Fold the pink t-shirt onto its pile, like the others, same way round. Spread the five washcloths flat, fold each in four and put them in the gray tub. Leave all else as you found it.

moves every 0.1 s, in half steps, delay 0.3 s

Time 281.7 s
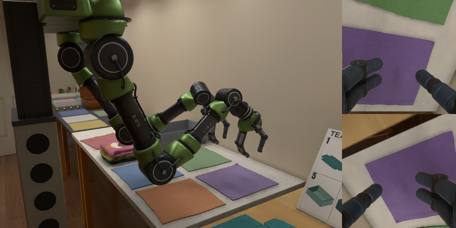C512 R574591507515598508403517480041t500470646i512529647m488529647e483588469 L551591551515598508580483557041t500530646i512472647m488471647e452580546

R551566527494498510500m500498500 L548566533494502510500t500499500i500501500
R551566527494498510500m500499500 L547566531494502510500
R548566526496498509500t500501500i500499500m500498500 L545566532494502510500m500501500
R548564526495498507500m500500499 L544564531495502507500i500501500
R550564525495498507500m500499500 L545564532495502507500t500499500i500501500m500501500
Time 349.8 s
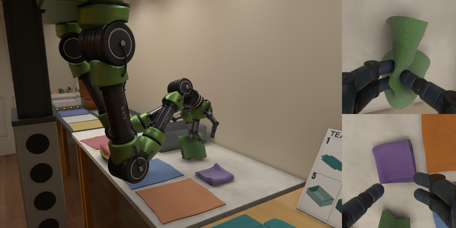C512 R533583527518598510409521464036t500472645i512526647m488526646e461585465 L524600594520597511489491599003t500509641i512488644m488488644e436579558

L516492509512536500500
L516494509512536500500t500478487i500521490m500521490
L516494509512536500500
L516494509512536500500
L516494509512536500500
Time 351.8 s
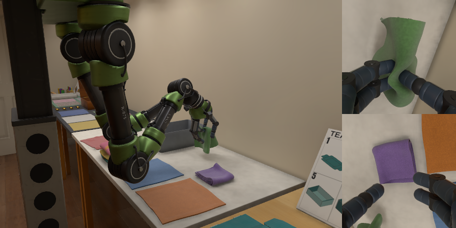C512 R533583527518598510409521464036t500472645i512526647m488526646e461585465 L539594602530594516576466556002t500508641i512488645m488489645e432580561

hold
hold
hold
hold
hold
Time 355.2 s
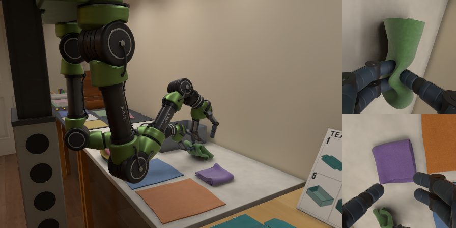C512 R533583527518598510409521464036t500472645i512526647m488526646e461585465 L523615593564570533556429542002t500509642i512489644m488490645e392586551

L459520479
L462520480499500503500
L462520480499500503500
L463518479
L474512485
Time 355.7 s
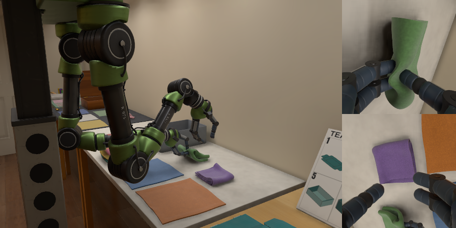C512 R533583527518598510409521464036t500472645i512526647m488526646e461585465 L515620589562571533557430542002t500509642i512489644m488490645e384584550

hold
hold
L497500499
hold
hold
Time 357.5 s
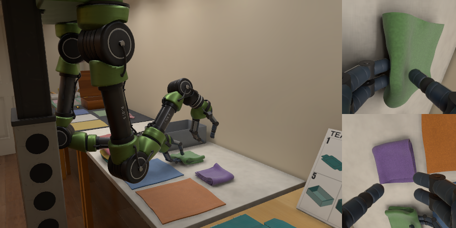C512 R533583527518598510409521464036t500472645i512526647m488526646e461585465 L507624585562572532558431542026t500523646i512479647m488479647e377583550

L487494493498500501500
L481492490t500501500i500499500
L474492487499500503500i500499500
L472492486499500503500t500501500i500499500m500499500
L474490485499500503500i500499500
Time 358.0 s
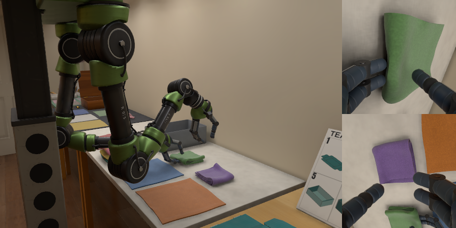C512 R533583527518598510409521464036t500472645i512526647m488526646e461585465 L505624584561572532559431543032t500525646i512476647m488475647e375582550

L474490485t500501500i500499500m500499500
L474490485499500503500i500499500
L474488487497500504500
L484470488492500511500
L494448489490498519500t500501500i500499500m500499500
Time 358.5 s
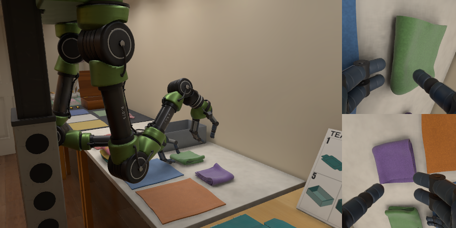C512 R533583527518598510409521464036t500472645i512526647m488526646e461585465 L500622581560573532560432543034t500526646i512475647m488475647e370581551

L505432488487500526500
L507430487484500529500
L507430487485502531500
L508428486485502531500
L516424484486502528500
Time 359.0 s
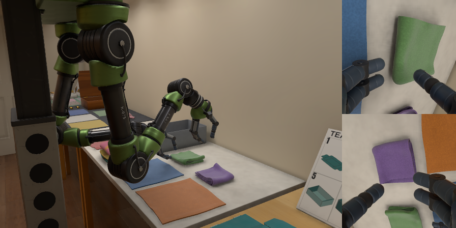C512 R533583527518598510409521464036t500472645i512526647m488526646e461585465 L498613579551582527566443548036t500527646i512474647m488474647e373582551

L527422483487502526500
L535420485488502525500
L538420486487500523500
L538418486487500523500
L534424488489500522500
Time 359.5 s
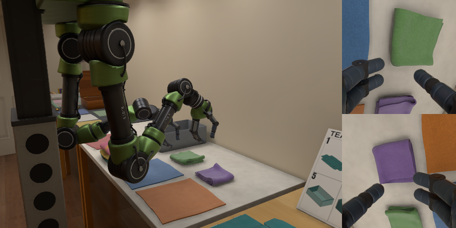C512 R533583527518598510409521464036t500472645i512526647m488526646e461585465 L501598576533593517577463552037t500528646i512474647m488473647e392586552

L525446491492500515500
L511470494
hold
L497496499
hold
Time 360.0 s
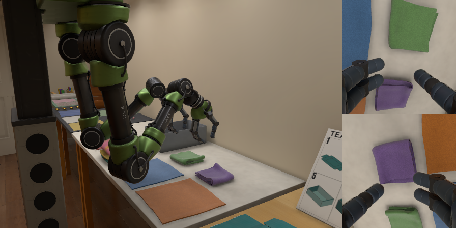C512 R533583527518598510409521464036t500472645i512526647m488526646e461585465 L508584574519598510581479555037t500528646i512474647m488473647e415585553

hold
hold
hold
L498502501
hold
hold
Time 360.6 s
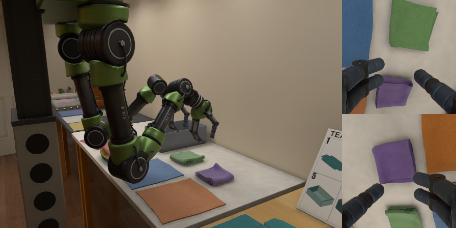C512 R533583527518598510409521464036t500472645i512526647m488526646e461585465 L508583574519598510581479555037t500528646i512474647m488473647e416585553

hold
B499500500
B492499500
B480498500
B466498500
B454497500
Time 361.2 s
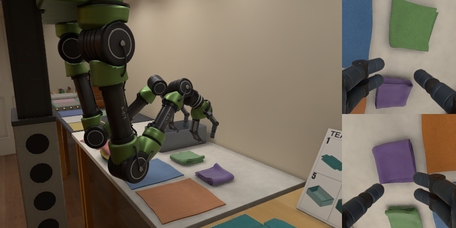C512 R533583527518598510409520464036t500472645i512526647m488526646e460585464 L508583574519598510581479555037t500528646i512474647m488473647e414585553

B445496500
B440495500
B439495500
B442496500
B449496500
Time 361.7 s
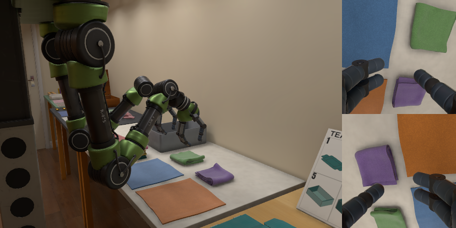C512 R513583515518598510409521464036t500472645i512526647m488526646e439585450 L488583561519598510581479555037t500528646i512474647m488473647e393585540

B460497500
B472498500
B486499500
hold
hold
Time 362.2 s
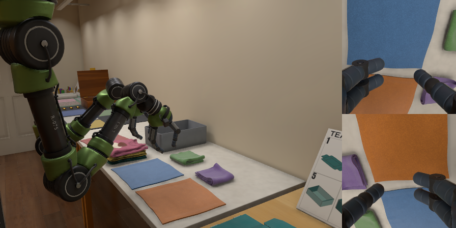C512 R489582500519598510409521464036t500472645i512526647m488526646e418585438 L465583547519598510581479555037t500528646i512474647m488473647e372585526

hold
hold
hold
hold
hold
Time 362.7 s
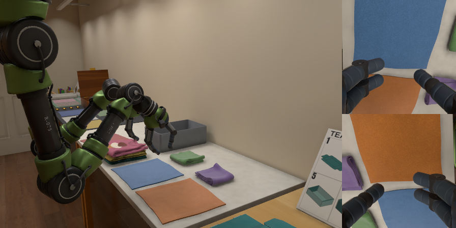C512 R489583500518598509409520464036t500472645i512526647m488526646e417585437 L465584547518598509581480555037t500528646i512474647m488473647e371585526

hold
hold
hold
hold
R512502480499504503500 L510502481499500503500
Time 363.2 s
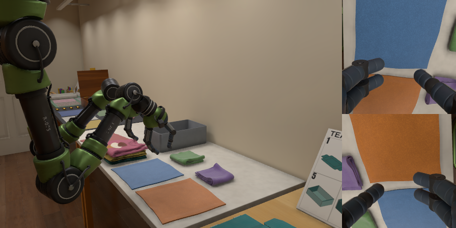C512 R489583500518598510409521464036t500472645i512526647m488526646e417585437 L464583546519598510581479555037t500528646i512474647m488473647e371585526

R526506461498506505500t500499500i500501500m500501500 L525506466497502504500
R539510447498508505500 L536508453497502506500
R544510442498510505500 L538510449497502506500t500501500i500499500m500499500
R543510440497510506500 L538508448497502506500
R541510441498510508500i500501500m500501500 L538510448497502506500
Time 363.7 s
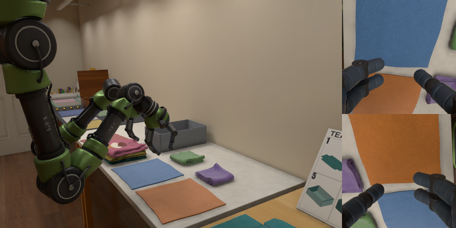C512 R491584496517598509408519466037t500472645i512526647m488526646e418585436 L467584543517598509582481554037t500528646i512474647m488473647e375584525

R539510442498510508500 L538508448497502506500
R539510442497510506500 L537510450497502506500
R541510441497510506500 L537510450497502506500
R541510441497510506500t500499500 L537510450497502506500
R541510441497510506500 L538508449497502506500
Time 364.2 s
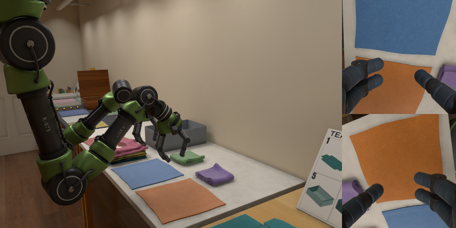C512 R501586484511599506405513472039t500472645i512527647m488527646e421585436 L475586532512599506583487554038t500528646i512473647m488473647e384582523

R538508445498510505500 L535508451497502506500
R527506462 L525504466
R512502480
L500500496498502501500
hold
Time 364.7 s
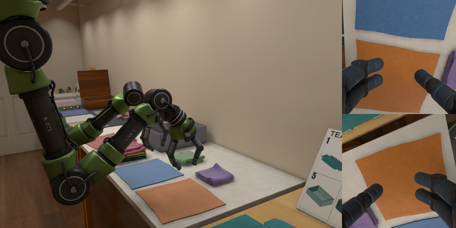C512 R510589471507600504402507479039t500471645i512527647m488528646e425584435 L484589521507600504585492553038t500528646i512473647m488473647e392579520

hold
hold
hold
hold
hold
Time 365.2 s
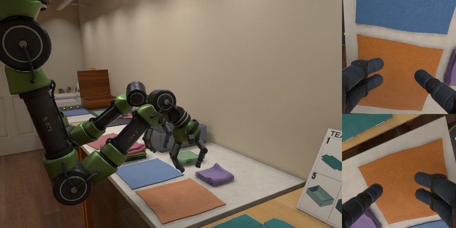C512 R511589470507600504402507480040t500471645i512527647m488528646e425584435 L484589520506600503585493552038t500528646i512473647m488473647e393579520

L496498500
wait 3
R501530502499498503500 L504530500498502501500
R504560503497496504500 L511560499499504503500
R505586502497494506500 L515584499498504505500
R508590502497494504500 L515590499498506505500
R508592502497494504500 L515590499497506504500
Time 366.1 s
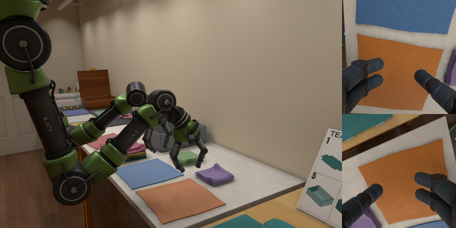C512 R511591470506600503402507479040t500471646i512527647m488528646e424584434 L485591520506600503585494552038t500528646i512473647m488473647e392579520

R506592503497494504500 L515590499497506504500
R506590503497494504500 L516590500497506504500
R505586502497494504500 L515588499497506504500
R503572501 L511574499
R500556500 L504556500
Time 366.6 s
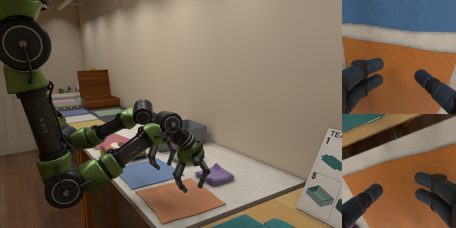C512 R513611470502600501403502475040t500471645i512527647m488528646e420585432 L488611520501600501588498548038t500528646i512473647m488473647e390580521

R498544501 L500542500
R496536502 L498536501
R496528502 L496528500
R498518501 L498520501
R497512499 L497514499
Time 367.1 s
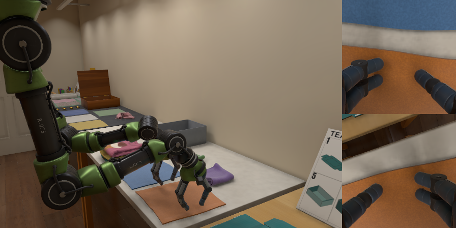C512 R514625470500600500404500473040t500471645i512527647m488528646e418585432 L491625519500600500589500546038t500528646i512473647m488473647e390580521

R499510498 L498510501
hold
Ri500501500 L498506501
Lt500501499
Li500499500
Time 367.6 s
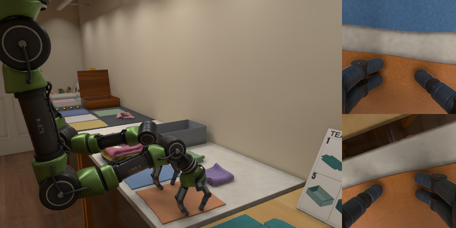C512 R514629471501600500404501473040t500471645i512527646m488528646e418585431 L490629519500600500589500546038t500528646i512473647m488473647e389580521

hold
Rm500501501
R497506499t500504499i500498500m500497500 Lt500497500i500503500m500503499
Rt500514496i500490498m500490498 Lt500488497i500510498m500511497
Rt500523492i500483495m500482495 L497506499500500500500t500479493i500517495m500517495
Rt500522492i500482495m500482495 Lt500479492i500517495m500518495
Rt500511497i500489498m500489498 Lt500489497i500510498m500510498
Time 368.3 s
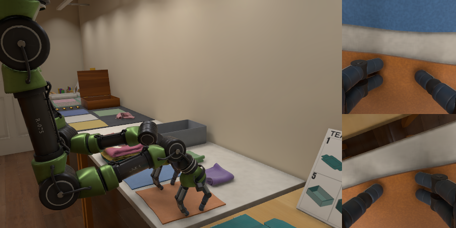C512 R514629471500600500404501473034t500475644i512526646m488526646e418585431 L491629520500600500589500546033t500526644i512475646m488475646e390580521

Rt500500502i500497501m500497501 Lt500500502i500502501m500502501
Rt500497503i500500502m500500502 Lt500503503i500499502m500499502
Rt500495503i500503502m500503502 Lt500505503i500497502m500497502
Rt500490504i500508502m500508502 L498500501t500510504i500492503m500492503
Rt500486504i500511503m500511503 Lt500513504i500489503m500489503
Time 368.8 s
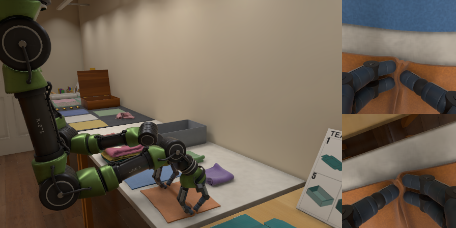C512 R514629471501600500404501473004t500490641i512512643m488512644e418585431 L490629519500600500589500546005t500511641i512488643m488488643e389580521

Rt500487503i500511502m500511502 Lt500512503i500489503m500489503
Rt500489502i500509502m500510502 Lt500509502i500490502m500490502
Rt500492502i500508502m500508502 Lt500507502i500492502m500492502
Rt500494502m500507502 Lm500493501
Rt500500501i500501501m500501501 Lt500502501i500497501m500497501
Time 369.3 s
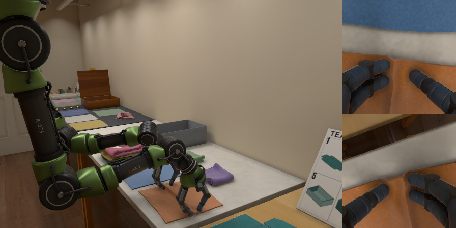C512 R514629471501600500404501473027t500477645i512521645m488521646e418585431 L491629519500600500589500546027t500524645i512479646m488479646e389580521

Rt500511496i500493498m500493498 Lt500491497i500506498m500507498
Rt500523491i500483495m500483495 Lt500481493i500514496m500515496
Rt500529487i500477492m500477492 Lt500475489i500520493m500520493
Rt500519492i500484495m500483495 Lt500482492i500515495m500515495
Rt500507498i500492498m500492498 Lt500494499i500506499m500507499
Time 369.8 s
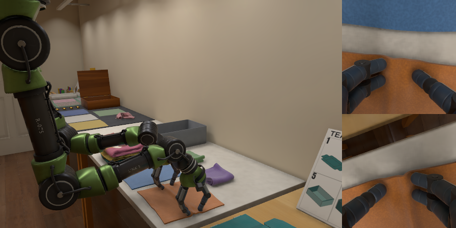C512 R514629471501600500404501473017t500483642i512518644m488518645e418585431 L490629519500600500589500546020t500518643i512481645m488481645e389580521

Rt500504500i500495500m500495500 Lt500498501i500503501m500503501
Rt500501501i500498500m500498500 Lt500501502i500500501m500500501
Rt500490505i500506503m500507503 Lt500509505i500494503m500494503
Rt500488506i500508504m500508504 Lt500510505i500493503m500493503
Rt500490505i500506503m500506503 Lt500508504i500494503m500495503
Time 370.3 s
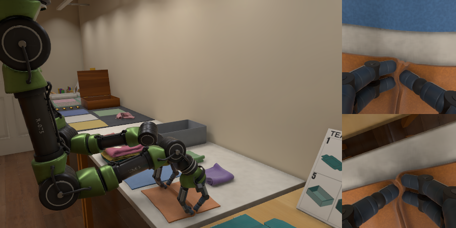C512 R514629471501600500404501473003t500491641i512511644m488510644e418585431 L491629519500600500589500546003t500510641i512489644m488489644e389580521

Rt500504499i500498500m500497500 Lt500496499i500503500m500503500
Rt500515494i500489496m500489496 Lt500487495i500510497m500510497
Rt500518492i500487495m500486495 Lt500483492i500513495m500513495
Rt500515493i500488495m500487495 Lt500485493i500512495m500512495
Rt500516492i500487494m500487494 Lt500486493i500512495m500512495
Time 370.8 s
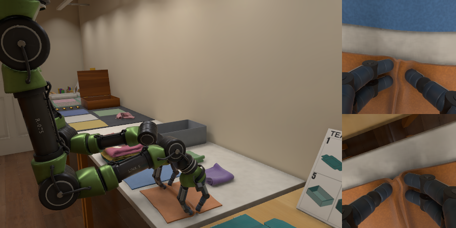C512 R514629471501600500404501473007t500488643i512512645m488512645e418585431 L490629519500600500589500546006t500512644i512488645m488488645e389580521

Rt500519490i500484493m500484493 Lt500483491i500514494m500514494
Rt500523486i500481491m500481491 Lt500477486i500519491m500520490
Rt500523486i500480491m500480491 Lt500476485i500520490
Rt500524486 Lm500520490
hold
Rt500524485m500480490
Ri500480490
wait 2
R500484500501502497500 L499484503501500497500
R503468501503502496500 L499466503502500495500
R503452501503502494500 L499452503505500493500
R503446501504504491500 L499446503505500493500
R503444501504504491500 L499446503505500493500i500519491
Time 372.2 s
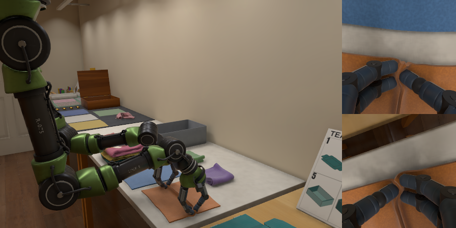C512 R514628471501600501404501473000t500491642i512509644m488508644e418585431 L491628519501600500589499546001t500509642i512491644m488491644e389580521

R503446501502504492500 L499444503504500491500
R503446501503502494500 L501446502504500491500
R504446503505502493500 L502448504504500491500
R509450504506502490500 L506450506506500490500
R515454506508502485500 L508454507508500486500
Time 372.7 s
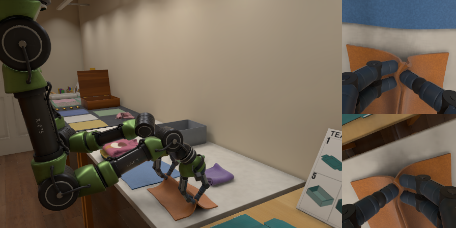C512 R515617471507600504403507476000t500491642i512509644m488508644e418585431 L491617520507600503588493546001t500509642i512491644m488491644e388581521

R515458508508502482500 L514458508509500484500
R516458509510500481500 L514460508508500482500
R516458509508500482500 L515460510510500481500
R519460510508500482500 L515460510510500481500
R519460510508500482500 L515460510510500481500
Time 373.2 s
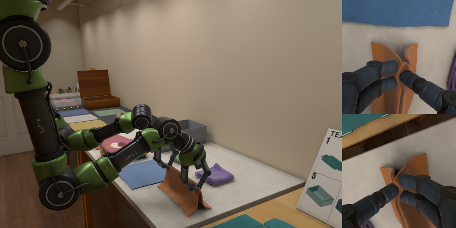C512 R518607472516598509404518477000t500491642i512508644m488508644e417585431 L494607521516598508587482545001t500509642i512491644m488491644e388581520

R519464510510500481500 L516464512510500481500
R525480512511500478500 L521480514511500478500
R531500515512500475500 L527500517513500477500
R536516519513500474500 L530516518513500474500
R533522519513500474500 L530522518513500474500t500475485
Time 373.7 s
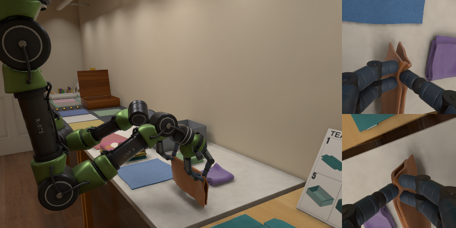C512 R522599475529595515408532479000t500491642i512508644m488507644e417586431 L498599523529594515584467543001t500509642i512491644m488492644e386581520

R514526508510500481500 L511526508510500481500
R490528494507502487500i500481491 L488528495505500488500
R474530485504502491500 L470532487503500494500
R467530481 L464530483502500495500
R465530482502500495500 L464532483502500495500
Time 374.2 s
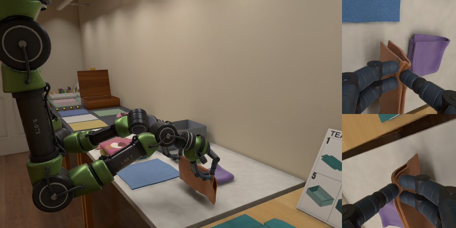C512 R529602478543587523414548482000t500491642i512508644m488507644e412586429 L504602526544587523577451540001t500509643i512492644m488492644e382583520

R465530482 L465532485
R463532482501500497500 L464534483501500497500
R462530480 L461532483
R459530479 L457530480
R458530477 L457530480
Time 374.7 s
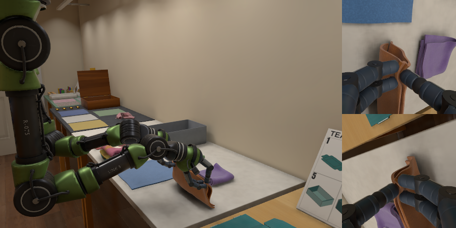C512 R522609475547585524416551483000t500491642i512507644m488507644e402586424 L497608523547585524575447539001t500510643i512492644m488492644e374584521

R458530477 L457530480
R461530478 L457532480
R461528478 L460530481
R459528479499500503500 L458528482499498503500
R459526479 L458526482
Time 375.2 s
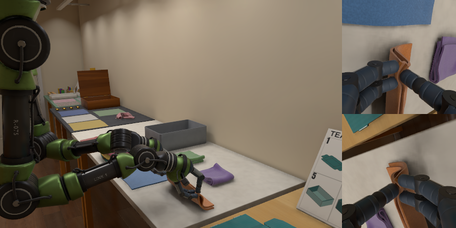C512 R514615471547585524416552483000t500491642i512507644m488507644e392584420 L489615519547585524575447539001t500510643i512492644m488492644e366586522

R459526479497500504500 L457526480498500505500
R461524478497500504500 L457526480
R462522480 L460524481497500504500
R472516486499500503500 L470518487
hold
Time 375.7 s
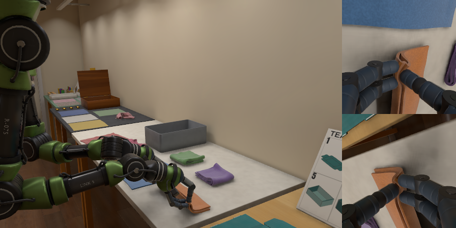C512 R506621466546586524415550483000t500491642i512507644m488507644e384582417 L480621514546586524576448540001t500510643i512492644m488492644e360586524

hold
hold
hold
hold
R494504497 L493504499
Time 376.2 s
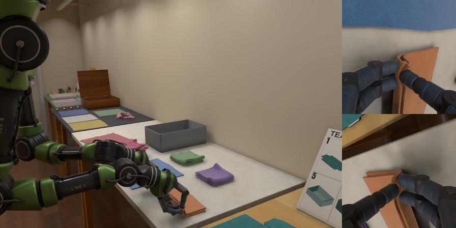C512 R502623464545586524415549482000t500491642i512507644m488507644e381581416 L476623512545586523576450540001t500510643i512492644m488492644e358586524

R490506494 L489506497
R487510493 L486510496502500499500
R487510493501500497500 L485510494
R487510493 L485510494
R487510493t500523487i500483491m500482491 L485510494t500476485m500518491
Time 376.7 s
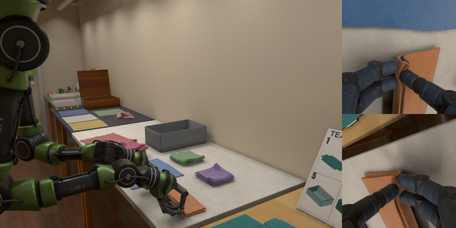C512 R501624464545586524415549482000t500491642i512507644m488507644e380581416 L475624512545586523576449540001t500510643i512492644m488492644e357586525

R489506492t500521489i500485493m500484493 L489506497t500477486i500517492m500517492
R493502495t500519490i500486493m500486493 L492502498t500478487i500516492
R494498497499502503500t500514494i500490496m500490496 L493500499t500484492i500511496m500511496
R496496497t500501500i500501500m500501500 L493498499499500503500t500498499i500499500m500499500
R496496497499500503500t500491503i500509502m500509502 L493498499t500508502i500492502m500491502
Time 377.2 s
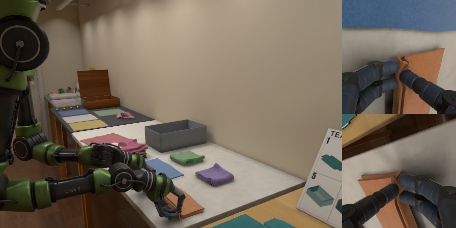C512 R498626462546586524415550482000t500491643i512508644m488507645e378580415 L473626511545586524576449540001t500510643i512492644m488492644e356586525

R496496497499500503500t500490503i500509502m500509502 L495496498497500504500t500510503i500490503m500490503
R495496498t500485502i500513501m500514501 L494496497t500514502i500487502m500487502
R492496498497500504500t500492501i500508501m500509501 L494496497t500508501i500492501m500492501
R487496493497500504500t500496500i500504500m500505500 L487496493497500504500t500503500i500496500m500496500
R481496490496500505500i500501500 L481496490498500505500
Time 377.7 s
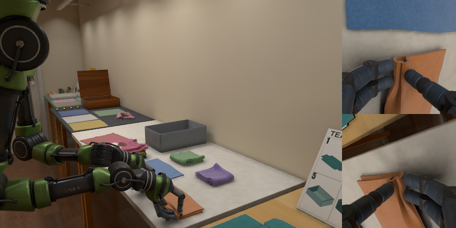C512 R498626462544587523414548483018t500481646i512517646m488517647e378580415 L472626510544587523577451540019t500519645i512482646m488482647e356586525

R475496488497500506500 L474496487497500506500
R473496488497500506500 L472496486497500506500
R472496486497500506500 L473496488497500506500
R473496488497500506500i500501500 L473496488497500506500t500501500
R473496488497500506500 L474496487497500506500
